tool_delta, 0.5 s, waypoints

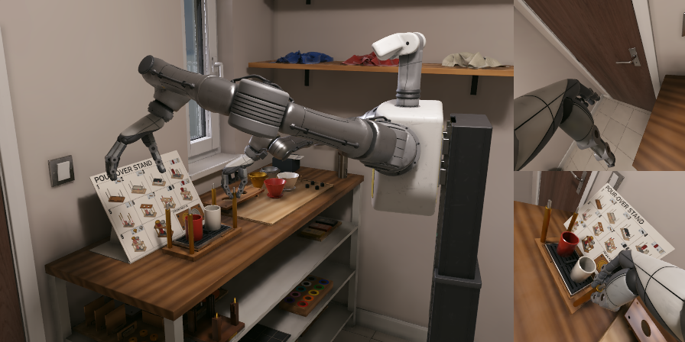R -83 556 1660, 0 100 0, -100 0 3, 6, tips 17 39 134, 26 62 136, 7 60 136, -11 47 60. L -303 335 1192, 0 100 0, 90 -1 43, 104, tips 9 10 133, 25 -112 135, 7 -113 135, -11 -113 131. Base. Camera 1564, 0 27 96, 100 1 0

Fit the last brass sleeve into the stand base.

R500500501500500500504t500498500i500503500m500502500r500500500 L500500500500500500500 B500500500
